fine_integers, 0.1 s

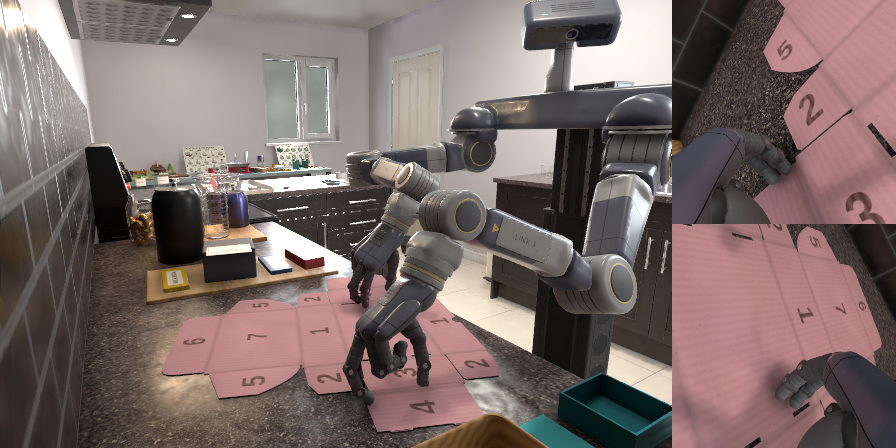R 518 -33 25, -7 -24 -97, 97 20 -13, 61, tips 15 8 124, 24 84 126, 6 86 125, -10 40 66, -22 39 60. L 673 240 22, -3 26 -97, -96 27 10, 63, tips 15 -8 124, 23 -86 125, 6 -86 125, -10 -40 66, -21 -39 60. Base. Camera 974 643 350, -47 -86 -22, -88 48 -2
51822,-3297,2482,18940,23587,-3631,6149,1521,847,12431,2403,8410,12575,579,8582,12533,-980,4038,6595,-2154,3917,5957,67304,23963,2174,-17879,23989,3410,6300,1527,-808,12430,2347,-8641,12542,597,-8574,12529,-977,-4029,6631,-2121,-3896,6000,0,0,0

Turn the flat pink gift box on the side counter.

51782,-3407,2159,18950,23603,-3801,6407,1533,833,12431,2499,8890,12575,580,8597,12536,-986,4064,6606,-2111,3842,5958,64634,25305,1895,-18955,23812,3507,6092,1535,-807,12431,2320,-8201,12560,598,-8589,12532,-979,-4034,6636,-2098,-3932,5980,-3,0,2
